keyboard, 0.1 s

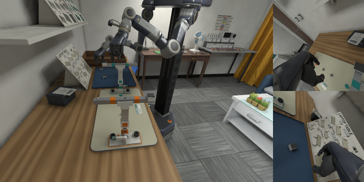R -328 380 1125, -22 97 7, -52 -5 -85, 21, tips 15 22 124, 15 72 125, 7 43 74, -10 40 66, -21 39 59. L -103 202 691, 0 100 0, 40 0 91, 22, tips 15 -21 124, 15 -72 125, 6 -44 74, -10 -40 66, -22 -39 59. Base. Camera 1298, 3 51 86, 100 -5 0

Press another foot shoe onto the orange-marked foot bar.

R> a1 w1 L> a1 w1 x1 B -3 -9 -2.7
